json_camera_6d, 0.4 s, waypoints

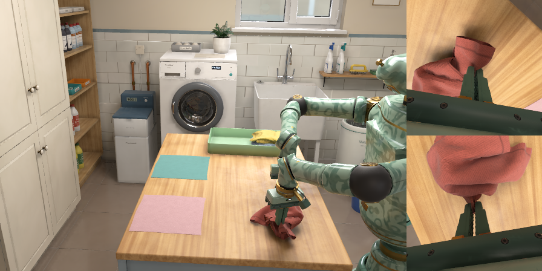R 301 230 1403, -3 99 15, -100 -4 7, 6. L 253 280 1245, -6 87 49, -96 8 -26, 3. Base. Camera 778, 1 -93 -36
{"right": {"position": [0.301, 0.230, 1.403], "rotation": [-0.074, 0.147, -0.986, -0.997, -0.045, 0.069], "gripper": 0.006}, "left": {"position": [0.253, 0.280, 1.245], "rotation": [0.268, 0.485, -0.832, -0.962, 0.084, -0.261], "gripper": 0.003}, "base": [0.000, 0.000, 0.000]}

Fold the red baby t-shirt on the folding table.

{"right": {"position": [0.287, 0.179, 1.417], "rotation": [-0.062, 0.163, -0.985, -0.993, -0.105, 0.045], "gripper": 0.007}, "left": {"position": [0.242, 0.239, 1.235], "rotation": [0.156, 0.507, -0.847, -0.983, -0.005, -0.185], "gripper": 0.002}, "base": [0.000, 0.000, 0.000]}
